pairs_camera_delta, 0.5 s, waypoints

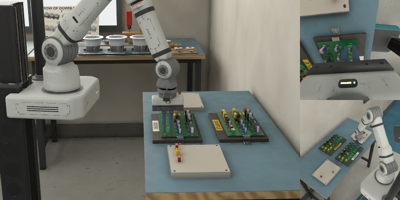R 64 102 1822, 1 96 29, -100 2 -2, 12. Base. Camera 680, -1 -96 -29

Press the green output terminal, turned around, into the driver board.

position x=+0 y=+5 z=+1 rotation rx=+0.0 ry=-0.1 rz=+0.0 grip=-12
